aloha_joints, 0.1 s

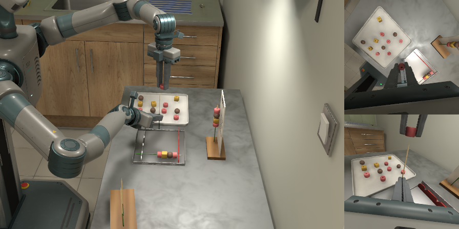R joints 76 47 -92 121 -148 30 50, 638 -29 61, 54 72 -44, 80 -60 0, 2. L joints 109 10 -95 74 109 -94 118, 650 -11 204, 0 0 -100, 80 -60 0, 21. Torso joints 577. Base. Camera 695 -1573 1005, 0 86 -51, 100 2 3
[1.909, 0.168, -1.651, 1.296, 1.898, -1.640, 2.056, 0.17, 1.332, 0.814, -1.605, 2.113, -2.583, 0.517, 0.866, 0.01, 0.577, 0.000, 0.000, 0.000]

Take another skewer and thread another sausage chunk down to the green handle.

[1.907, 0.151, -1.647, 1.313, 1.899, -1.633, 2.088, 0.16, 1.331, 0.813, -1.607, 2.111, -2.582, 0.518, 0.866, 0.00, 0.576, 0.000, 0.000, 0.000]
